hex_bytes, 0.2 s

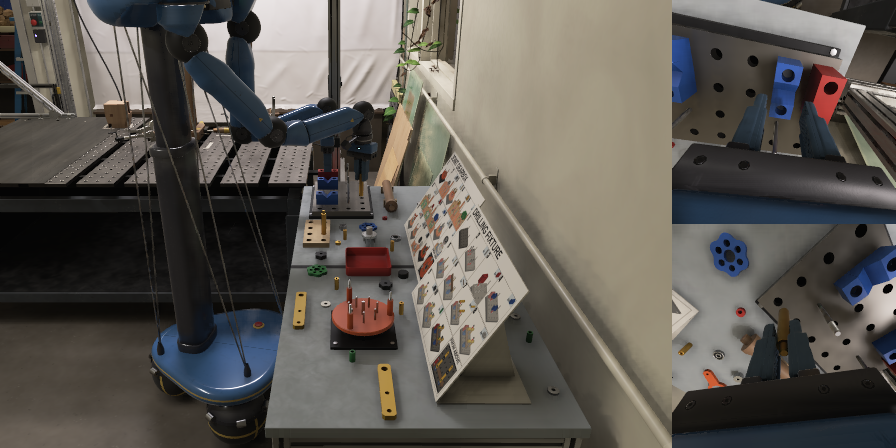R 86 652 1838, -1 100 -1, -86 0 50, 15. L -33 680 2032, 0 100 0, 0 0 100, 39. Base. Camera 798, 0 41 91, 100 0 0

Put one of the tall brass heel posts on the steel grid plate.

67F8A180B800800800FFF800800800800800800965800800800
